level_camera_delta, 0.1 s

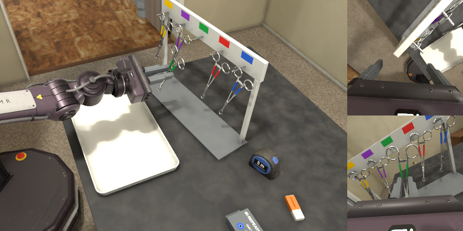R -4 528 688, 86 12 50, 42 40 -82, 14. L -59 444 899, 0 100 0, -28 0 -96, 110. Camera 702, 2 71 71, 100 -3 0

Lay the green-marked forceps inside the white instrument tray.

R486506492502510515486 L500500500500500500500
